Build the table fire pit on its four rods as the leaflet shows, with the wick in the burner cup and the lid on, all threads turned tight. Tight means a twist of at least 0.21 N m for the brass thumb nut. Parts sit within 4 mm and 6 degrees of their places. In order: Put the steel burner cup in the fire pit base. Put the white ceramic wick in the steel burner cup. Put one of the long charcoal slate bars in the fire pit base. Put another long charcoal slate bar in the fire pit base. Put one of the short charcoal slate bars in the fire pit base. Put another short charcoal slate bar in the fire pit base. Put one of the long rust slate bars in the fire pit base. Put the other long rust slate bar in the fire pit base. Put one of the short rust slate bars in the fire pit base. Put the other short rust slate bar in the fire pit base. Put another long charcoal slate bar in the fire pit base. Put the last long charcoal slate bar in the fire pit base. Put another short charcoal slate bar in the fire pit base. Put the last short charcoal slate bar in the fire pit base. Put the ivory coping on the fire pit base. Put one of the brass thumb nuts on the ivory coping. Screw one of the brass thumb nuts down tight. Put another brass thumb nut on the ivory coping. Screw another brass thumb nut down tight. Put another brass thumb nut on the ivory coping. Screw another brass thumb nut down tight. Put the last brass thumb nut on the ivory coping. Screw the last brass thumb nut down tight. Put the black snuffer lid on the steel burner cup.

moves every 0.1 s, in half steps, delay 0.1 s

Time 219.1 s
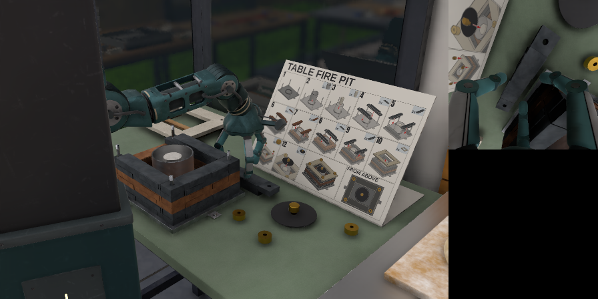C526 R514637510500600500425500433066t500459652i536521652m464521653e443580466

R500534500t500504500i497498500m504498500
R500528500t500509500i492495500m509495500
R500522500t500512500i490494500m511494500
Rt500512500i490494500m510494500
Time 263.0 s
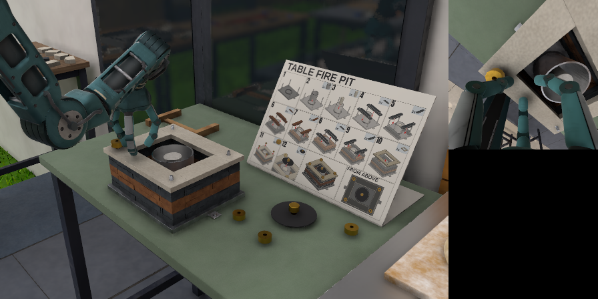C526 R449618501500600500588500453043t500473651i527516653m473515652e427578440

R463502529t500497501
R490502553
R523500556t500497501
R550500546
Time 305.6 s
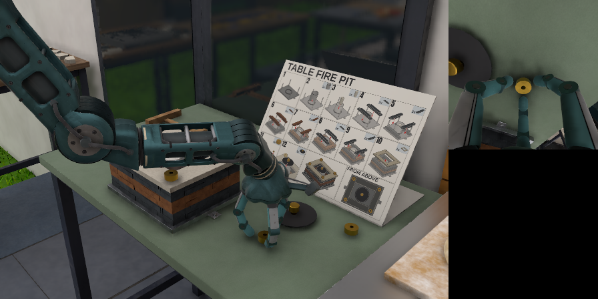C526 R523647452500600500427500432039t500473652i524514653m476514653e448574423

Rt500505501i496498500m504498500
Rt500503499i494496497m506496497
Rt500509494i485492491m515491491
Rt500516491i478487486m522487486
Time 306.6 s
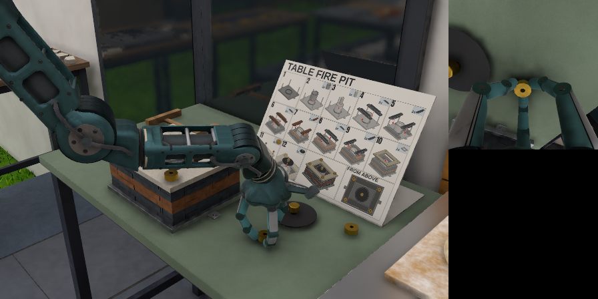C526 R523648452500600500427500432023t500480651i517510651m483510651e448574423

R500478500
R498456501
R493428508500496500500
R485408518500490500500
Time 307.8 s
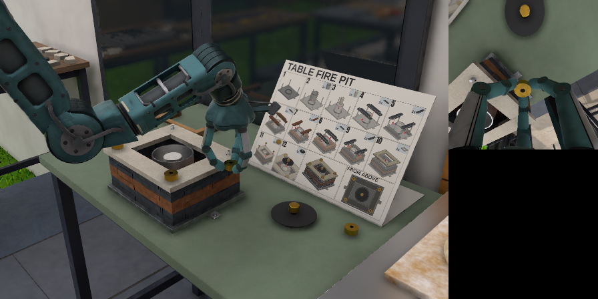C526 R504615473500600500464500407023t500480651i517510651m483510651e441577429

R437480589501448502500i481487488m519487488
R441486592501448502500i481487488m519487488
R443488595501448502500i481487488m519487488
R446490598501450502500i481487488m519487488
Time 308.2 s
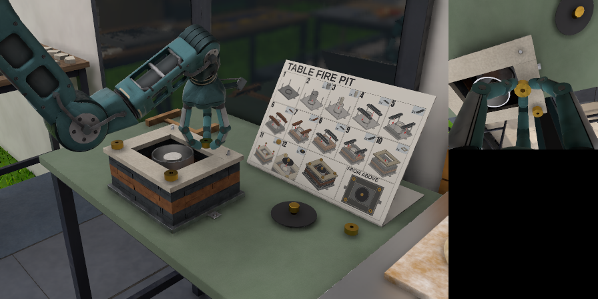C526 R492611489500600500496500400023t500480651i517510651m483510651e440575437

R449492598500452500500i481487488m519487488
R449496598500454500500i481487488m519487488
R448498597501456502500i481487488m519487488
R451498593501460502500i481487488m519487488
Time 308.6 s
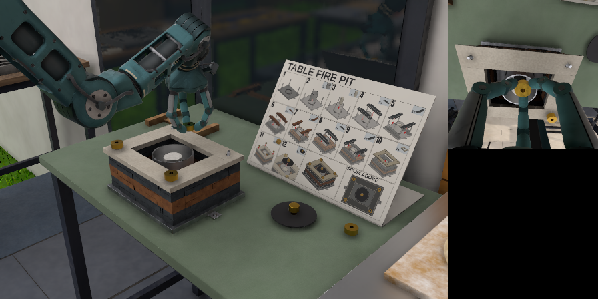C526 R481609509501600500531499405023t500480651i517510651m483510651e442569449

R454498582503464501500i481487488m519487488
R459498570502470499500i481487488m519487488
R467498552502478499500t500517491i482487488m519486488
R477498538500484500500i482487488m519486488
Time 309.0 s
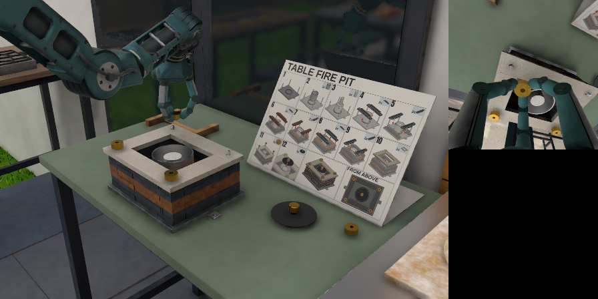C526 R470609529500600500558500419022t500480651i517510651m483510651e443561462

R487500518i482486489m518486489
Ri482486489m519486488
R499500498503500501500i482486489m519486488
Rt500516492i482486489m518486489
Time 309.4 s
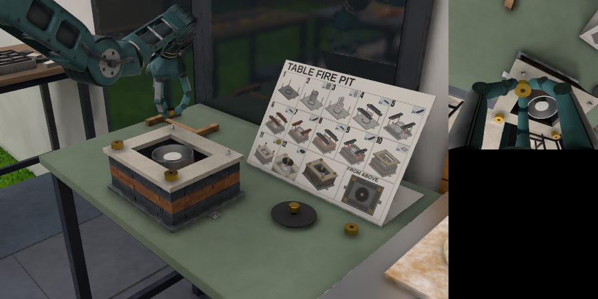C526 R467609534500600500564500423022t500480651i517510651m483510651e442557466

Ri482486489m518486489
R501500502i482486489m518486489
R503508505i482486488m518486488
R505516509497500499500i482486488m518486488
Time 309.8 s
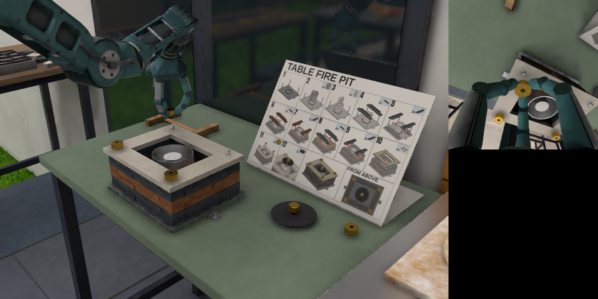C526 R467609534500600501564501423022t500480651i517510651m483510651e442558465

R505520509i482486489m518486489
R504520507i482486489m518486489
R503520505i482486489m518486489
R502520504i482486489m518486489
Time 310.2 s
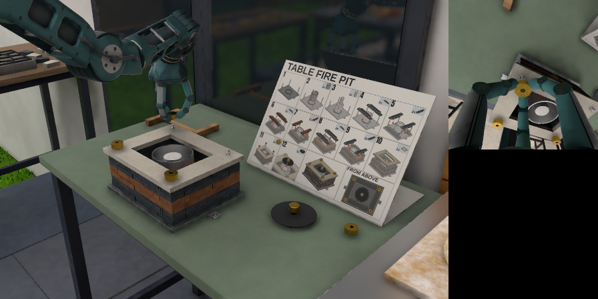C526 R468613536500600499564499423022t500480651i517510651m483510651e443555467

R501516502i482486488m518486488
R500514500i482486488m518486488
R500514500i482486489m518485489
R500512500i482486489m518485489
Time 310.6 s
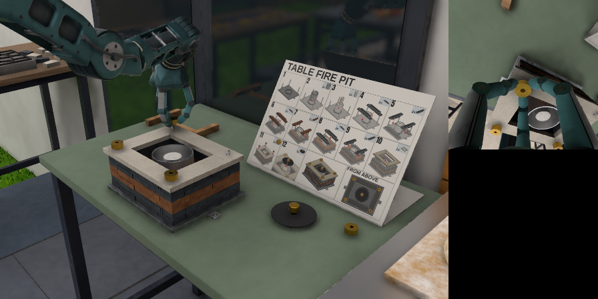C526 R468617536500600499564499423022t500480651i517510651m483510651e444555468

R500506500i482486489m518485489
R500502500i482486489m518485488
Ri482485489m518485488
Ri482485489m518485488
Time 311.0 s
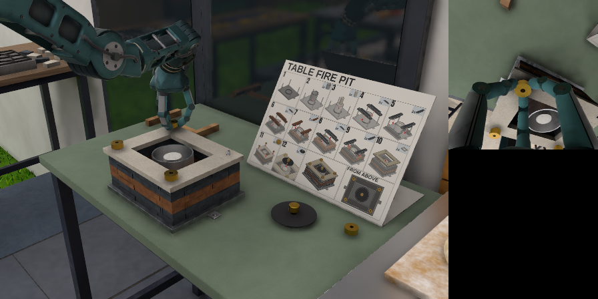C526 R468618536500600500564500423023t500480651i517510651m483510651e444555468

R500500500500504500500i482485489m518485488
R500500500500536500500i482485489m518485488
R500500500500572500500i482485488m518485488
R500500500500592500500i483485489m518485488
R500500500500596500500t500513494i487489492m514488492
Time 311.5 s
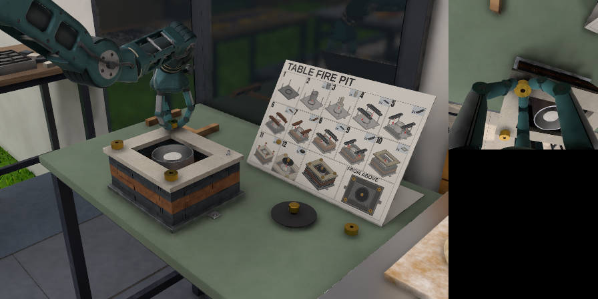C526 R468618536500600499543499410022t500480651i517510651m483510651e441559465

R500500500499596498500t500504498i495496498m505496498
R500500500501588497500t500499500i501500500m499500500
R500500500502558499500t500499500
R500502500500516500500t500498500i501501500m499501500
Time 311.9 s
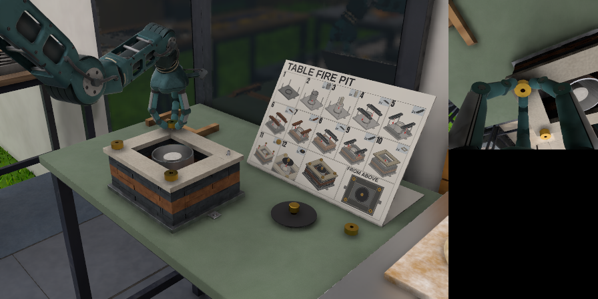C526 R468618536500600499486499401024t500479651i517510652m482510652e434565461

R500502500498462501500t500498500i502501500m499501500
R500500500498420501500t500494500i506503500m494503500
R501498502500398500500t500492501i508505500m493504500
R501498502501392502500t500494501
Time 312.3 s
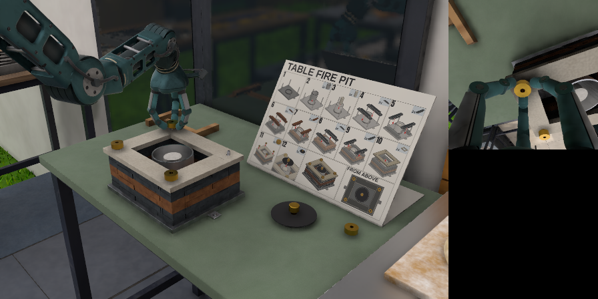C526 R468618536500600499487499401029t500476651i520511652m481511652e435564462

R501496502501392502500m496502501
R501496502501400502500
R500498500501436502500t500499500
R500498500
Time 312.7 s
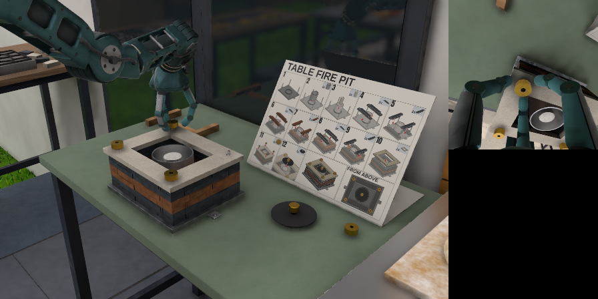C526 R468618536500600499565499424045t500470652i527516652m474515653e444554468

hold
hold
R533500498
R567502493
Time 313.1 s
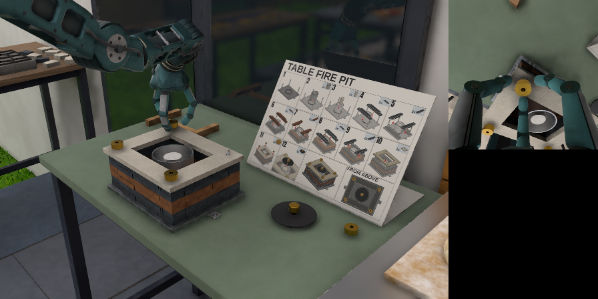C526 R468618536500600499573500432045t500469652i527516652m473515653e445552470

R567500477
R542500459
R501502447
R468500445t500503500
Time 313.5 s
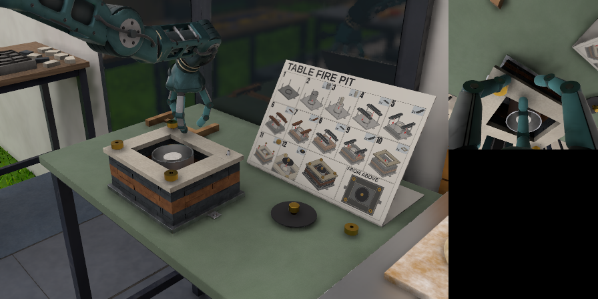C526 R479618533499600500573500431047t500467653i527516652m473515653e452546469

R443500467
R441502500
R466502534
R497504554t500498501
